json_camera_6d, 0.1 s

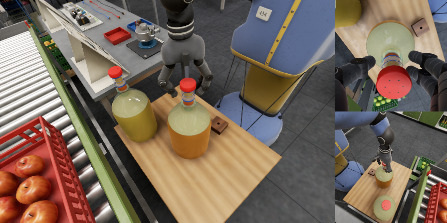R 59 -70 506, 16 63 76, 98 -19 -4, 57, tips 0 -40 176, 15 40 178, -15 39 178. Camera 708, -12 -61 -78
{"arm": {"position": [0.059, -0.070, 0.506], "rotation": [-0.122, -0.754, 0.645, 0.980, -0.193, -0.040], "gripper": 0.057, "thumb": [0.000, -0.040, 0.176], "index": [0.015, 0.040, 0.178], "middle": [-0.015, 0.039, 0.178]}}

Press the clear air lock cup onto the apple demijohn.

{"arm": {"position": [0.053, -0.101, 0.525], "rotation": [-0.107, -0.697, 0.709, 0.980, -0.193, -0.042], "gripper": 0.068, "thumb": [0.000, -0.046, 0.176], "index": [0.015, 0.046, 0.178], "middle": [-0.015, 0.045, 0.178]}}
